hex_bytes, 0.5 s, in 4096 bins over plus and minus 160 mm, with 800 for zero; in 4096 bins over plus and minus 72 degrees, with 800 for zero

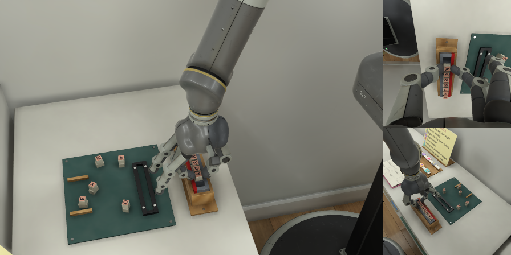R 22 924 756, -4 100 -1, -98 -4 -21, 14, tips 0 -19 175, 30 95 176, 0 18 178, -30 99 175. Camera 1001, 0 72 70, 100 -1 0

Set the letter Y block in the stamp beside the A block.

764AE16D580180E6B6E3C8007EC80380093F73F80081080280091973D
